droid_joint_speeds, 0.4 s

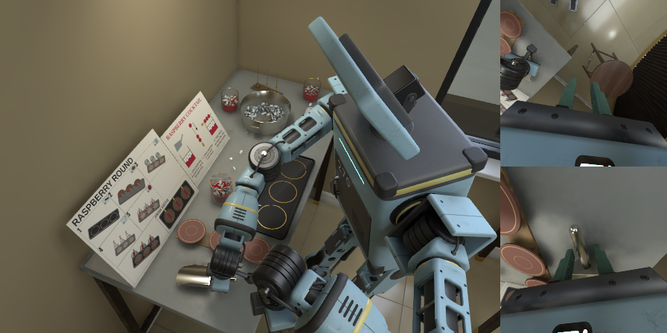R joints 89 -18 -103 43 -103 85 -100, 501 75 879, 8 -24 -97, 29 94 -21, 36. L joints 123 62 -89 107 105 -105 48, 415 332 1183, 0 0 -100, -1 100 0, 27. Torso joints 498. Base. Camera 529 609 1970, -15 -66 -74, -98 20 1

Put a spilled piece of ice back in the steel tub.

[0.12, 0.08, 0.05, 0.20, 0.05, 0.10, 0.07, 0.70, 0.00, 0.00, 0.00, 0.00, 0.00, 0.00, 0.00, 0.75, 0.000, 0.000, 0.000, 0.000]
